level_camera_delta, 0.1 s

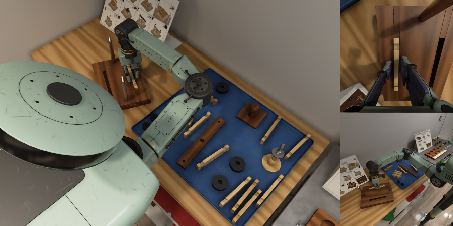R -146 983 891, 0 100 0, -95 0 -32, 23. Base. Camera 1046, 2 82 57, 100 -2 0

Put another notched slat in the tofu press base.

R509470490500504500500 B500500500
